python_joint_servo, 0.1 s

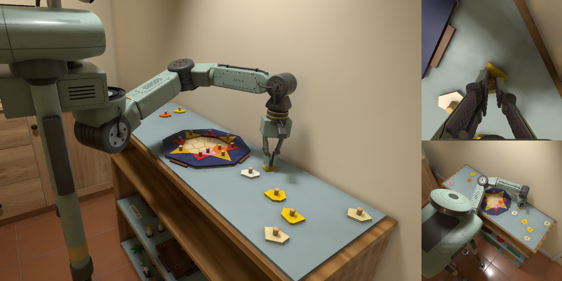R joints -29 106 85 100 -107 -92 -130, 687 -193 38, 0 0 -100, 85 -53 0, 11. Torso joints 599. Base. Camera 71 -745 457, 52 75 -41, 84 -55 5
arm.servo_j([-0.511, 1.853, 1.483, 1.748, -1.868, -1.606, -2.268])
arm.gripper.move(0.011)
torso.move(0.599)
base.move(0.000, 0.000, 0.000)

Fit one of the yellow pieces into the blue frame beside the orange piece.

arm.gripper.move(0.000)
